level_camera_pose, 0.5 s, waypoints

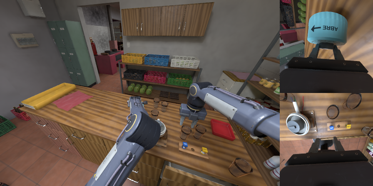R 263 429 345, 0 100 0, 95 0 -30, 47. L -62 542 619, -14 76 64, 4 64 -76, 46. Base. Camera 665, 0 54 84, 100 0 0
R566607336500600500595500470047 L484635405486576564504564424046 B500500500

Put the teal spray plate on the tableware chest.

L479636396485565574441554440036
